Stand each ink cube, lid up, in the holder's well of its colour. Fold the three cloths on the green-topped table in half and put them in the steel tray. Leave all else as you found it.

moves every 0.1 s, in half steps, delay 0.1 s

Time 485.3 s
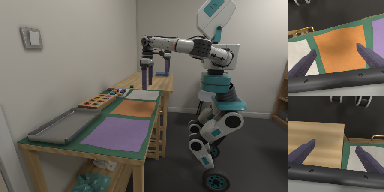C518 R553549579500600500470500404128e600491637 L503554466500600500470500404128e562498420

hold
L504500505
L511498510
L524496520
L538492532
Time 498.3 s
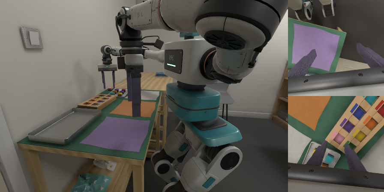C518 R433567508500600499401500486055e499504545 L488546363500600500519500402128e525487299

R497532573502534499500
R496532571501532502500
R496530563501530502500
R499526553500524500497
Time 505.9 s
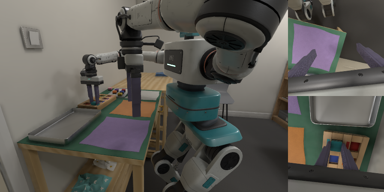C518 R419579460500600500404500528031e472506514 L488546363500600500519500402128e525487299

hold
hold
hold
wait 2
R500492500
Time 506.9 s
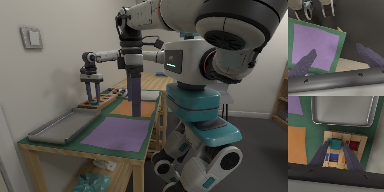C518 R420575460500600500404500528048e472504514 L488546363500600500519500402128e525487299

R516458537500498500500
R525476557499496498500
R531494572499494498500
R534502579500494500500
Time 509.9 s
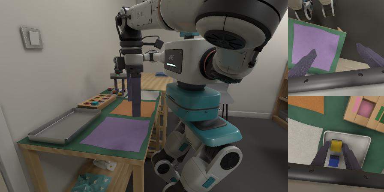C518 R449584527500600500401500513038e519511554 L488546363500600500519500402128e525487299

R500500500500500500495
hold
R500500500500500500495
hold
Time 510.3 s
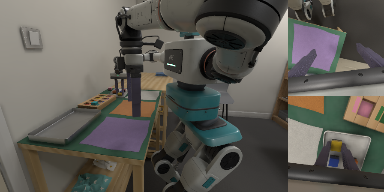C518 R449584527500600500401500513032e519511554 L488546363500600500519500402128e525487299

hold
hold
R500490500500500500495
R500480500
R500464500
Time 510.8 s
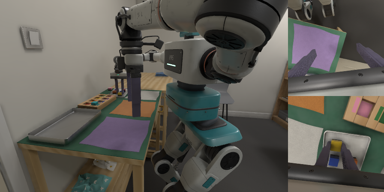C518 R449582527500600500401500513031e519511554 L488546363500600500519500402128e525487299

R497450499
R492438492
R484432483
R466446467499504498500
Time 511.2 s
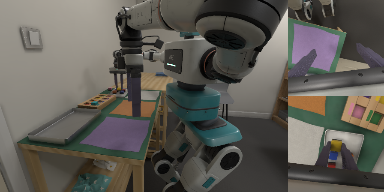C518 R448571526500600500401500513031e518510554 L488546364500600500519500402128e525487299

R448466450499508498500e435478471
R438486442500510500500e429474465
R436496438501508502500
R436502438501508502500
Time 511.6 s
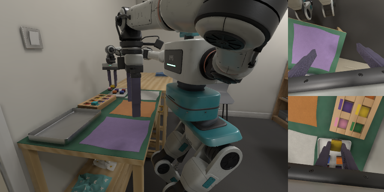C518 R437565516501600500402501518031e506506549 L488546363500600500519500402128e525487299

R434504439501508502500
R436504438500508500500
R436504438498508501500
R440506441499508503500
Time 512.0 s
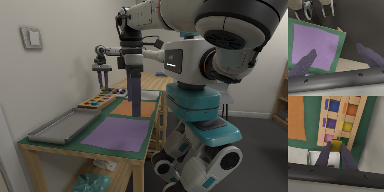C518 R423566502502600500403501524031e490503538 L488546363500600500519500402128e525487299

R445512448501508502500
R463528466
R482544484
R495538498499500503500
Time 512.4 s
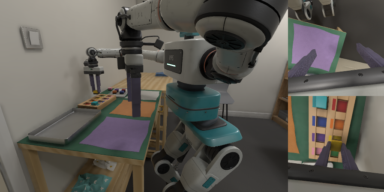C518 R413570493501600500404501529031e480503526 L487546363500600500519500402128e525487299

R500524500
R500512500
R500504500
hold
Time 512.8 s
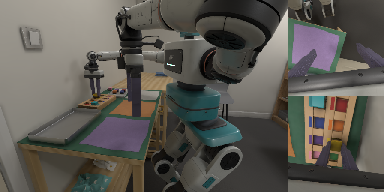C518 R412575493500600500404500529031e479506526 L488546363500600500519500402128e525487299

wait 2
R500502500
R501506502
R501508502
R501508502
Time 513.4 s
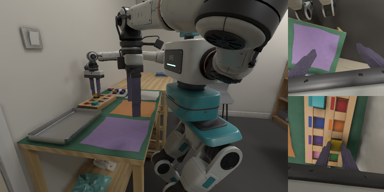C518 R413576493500600500404500529031e479506526 L488546363500600500519500402128e525487299

R500508500
R500508500
R500508500
R500508500
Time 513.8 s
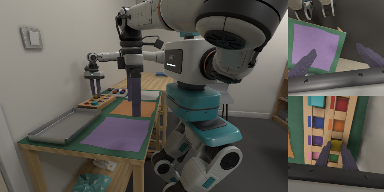C518 R413577493500600500404500529031e479507527 L488546363500600500519500402128e525487299

R500506500
R500506500
hold
hold
